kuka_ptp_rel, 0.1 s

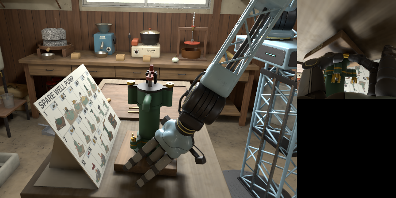R joints -57 65 -23 90 -14 36 25, 675 354 918, 26 -43 -87, 85 53 0, 12, tips 0 -20 157, 30 113 167, 0 15 159, -30 113 166. Torso joints 707. Base. Camera 859 985 1392, -21 -90 -37, -98 21 2

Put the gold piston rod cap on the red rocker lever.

PTP_REL {A1 -0.23, A2 -0.48, A3 0.01, A4 0.12, A5 0.01, A6 0.41, A7 -0.01}
GRIP(0.0)
SET_thumb({thumb_x 0.0, thumb_y 0.9, thumb_z 0.2})
SET_index({index_x 0.0, index_y -1.4, index_z 0.5})
SET_ring({ring_x 0.0, ring_y -1.5, ring_z 1.0})
